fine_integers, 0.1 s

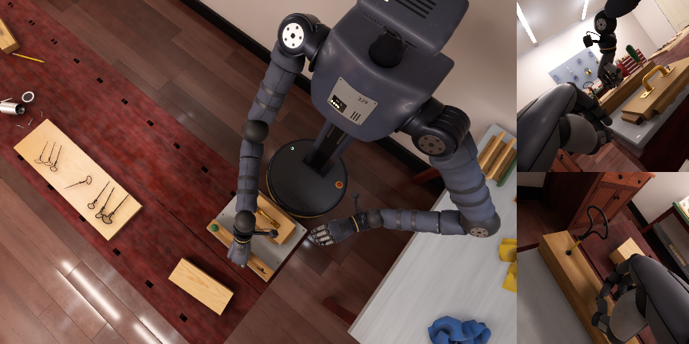R 629 32 942, 0 0 -100, 88 47 0, 0, tips 18 35 106, 19 54 107, 7 43 69, -10 40 61, -21 39 55. L 390 188 952, 57 -35 -74, -63 39 -67, 2, tips 15 -38 124, 21 -55 125, 4 -55 125, -12 -56 121, -28 -58 109. Base. Camera 601 64 2089, -21 -17 -96, -65 76 1
62928,3227,94154,16151,26946,4,0,1784,3508,10586,1925,5409,10707,662,4325,6867,-963,3992,6088,-2105,3935,5505,38991,18799,95167,-12843,23162,-8863,227,1508,-3804,12414,2093,-5549,12544,405,-5513,12538,-1237,-5572,12149,-2762,-5820,10923,0,0,0

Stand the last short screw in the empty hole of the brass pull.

62989,3199,94961,16149,26942,25,0,1785,3688,10487,1930,5326,10675,661,4425,6710,-970,4050,6011,-2088,3975,5431,38991,18795,95170,-12843,23161,-8865,227,1508,-3804,12414,2093,-5549,12544,404,-5513,12538,-1237,-5572,12149,-2762,-5820,10923,1,0,1
